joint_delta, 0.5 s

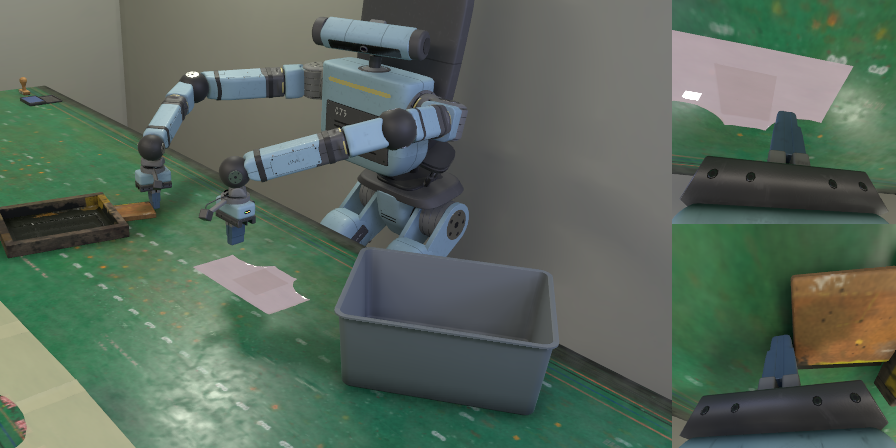R joints 87 33 -101 76 91 -78 -36, 712 -248 17, 0 0 -100, 98 -20 0, 0. L joints 103 25 -119 64 111 -74 35, 764 248 101, 0 0 -100, 2 -100 0, 0. Torso joints 234. Camera 1737 1651 896, -62 -67 -40, -74 67 5

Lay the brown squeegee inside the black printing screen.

R497489503478501499483501 L500500500499500500499500
